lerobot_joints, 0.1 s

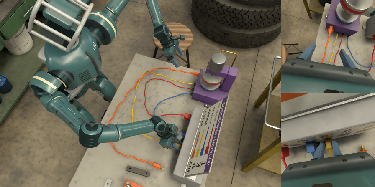R joints 98 19 -120 74 -104 46 -119, 650 -99 65, 53 6 -85, 11 -99 0, 24. L joints -27 124 14 126 70 -44 75, 461 333 149, 53 7 -84, 14 -99 0, 80. Torso joints 349. Base. Camera 716 -507 1260, -27 42 -86, 88 47 -4
{"right_j1.pos": 98.4, "right_j2.pos": 18.7, "right_j3.pos": -120.4, "right_j4.pos": 74.3, "right_j5.pos": -104.2, "right_j6.pos": 45.8, "right_j7.pos": -118.6, "right_grip.pos": 22, "left_j1.pos": -27.2, "left_j2.pos": 123.7, "left_j3.pos": 13.9, "left_j4.pos": 125.8, "left_j5.pos": 69.7, "left_j6.pos": -44.4, "left_j7.pos": 74.8, "left_grip.pos": 73, "t1.pos": 348.7, "forward.pos": 0.0, "left.pos": 0.0, "turn_left.pos": 0.0}

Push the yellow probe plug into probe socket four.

{"right_j1.pos": 98.4, "right_j2.pos": 18.7, "right_j3.pos": -120.3, "right_j4.pos": 74.2, "right_j5.pos": -104.1, "right_j6.pos": 45.8, "right_j7.pos": -118.8, "right_grip.pos": 33, "left_j1.pos": -27.3, "left_j2.pos": 123.7, "left_j3.pos": 13.9, "left_j4.pos": 125.8, "left_j5.pos": 69.7, "left_j6.pos": -44.4, "left_j7.pos": 74.8, "left_grip.pos": 73, "t1.pos": 348.7, "forward.pos": 0.1, "left.pos": 0.0, "turn_left.pos": 0.0}
